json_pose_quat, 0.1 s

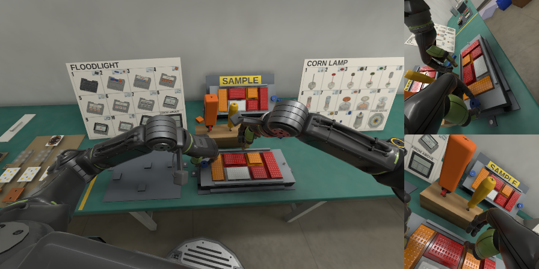R 460 -54 87, -8 9 -99, 97 22 -6, 16, tips 15 32 124, 23 62 125, 6 63 126, -10 40 66, -22 39 59. L 366 66 63, 12 7 -99, -49 87 0, 9, tips 16 -30 124, 15 -63 125, 6 -45 63, -10 -43 56, -22 -41 51. Base. Head 12 48. Camera 99 17 510, 65 14 -74, 21 -98 0
{"right": {"position": [0.460, -0.054, 0.087], "rotation": [0.061, -0.623, -0.780, -0.009], "gripper": 0.016, "thumb": [0.015, 0.032, 0.124], "index": [0.023, 0.062, 0.125], "middle": [0.006, 0.063, 0.126], "ring": [-0.010, 0.040, 0.066], "little": [-0.022, 0.039, 0.059]}, "left": {"position": [0.366, 0.066, 0.063], "rotation": [0.066, -0.252, 0.965, 0.017], "gripper": 0.009, "thumb": [0.016, -0.030, 0.124], "index": [0.015, -0.063, 0.125], "middle": [0.006, -0.045, 0.063], "ring": [-0.010, -0.043, 0.056], "little": [-0.022, -0.041, 0.051]}, "base": [0.000, 0.000, 0.000], "head": [0.210, 0.839]}

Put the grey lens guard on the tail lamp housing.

{"right": {"little": [-0.021, 0.039, 0.059]}, "left": {"position": [0.367, 0.067, 0.058], "rotation": [0.067, -0.252, 0.965, 0.016], "gripper": 0.000, "thumb": [0.017, -0.049, 0.118], "index": [0.018, -0.045, 0.118], "ring": [-0.010, -0.044, 0.056], "little": [-0.021, -0.040, 0.052]}}
